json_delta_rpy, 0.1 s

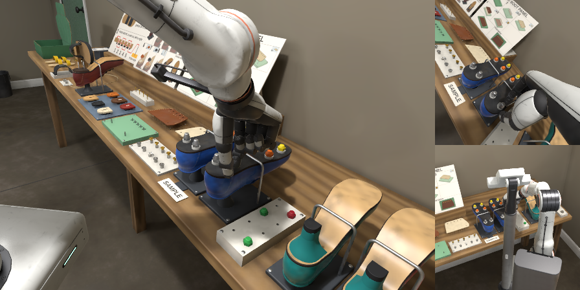R 469 282 135, -1 0 -100, 40 92 0, 7, tips 21 47 177, 22 88 179, 9 62 105, -14 57 94, -30 55 84. Base. Camera 458 -234 458, -4 88 -48, 100 8 6

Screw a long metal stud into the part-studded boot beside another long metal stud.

{"arm": {"position": {"x": -8.1, "y": 7.2, "z": -0.5}, "grip": 0.04}}
